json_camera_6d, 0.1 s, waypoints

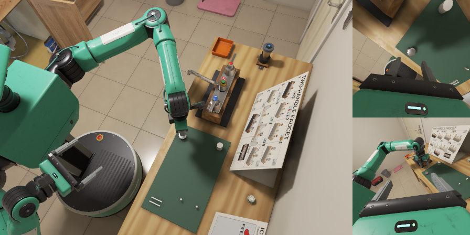R -281 121 809, 63 -51 59, 70 70 -15, 110. L 22 41 1112, 7 44 90, 11 89 -44, 56. Base. Camera 1937, -7 -44 -90
{"right": {"position": [-0.281, 0.121, 0.809], "rotation": [0.336, -0.503, -0.796, 0.699, 0.700, -0.148], "gripper": 0.110}, "left": {"position": [0.022, 0.041, 1.112], "rotation": [0.992, -0.126, -0.015, 0.107, 0.889, -0.445], "gripper": 0.056}, "base": [0.000, 0.000, 0.000]}

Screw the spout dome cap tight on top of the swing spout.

{"right": {"position": [-0.281, 0.121, 0.809], "rotation": [0.335, -0.504, -0.796, 0.699, 0.700, -0.149], "gripper": 0.110}, "left": {"position": [0.025, 0.062, 1.154], "rotation": [0.992, -0.127, -0.013, 0.107, 0.887, -0.448], "gripper": 0.056}, "base": [-0.001, -0.001, 0.000]}
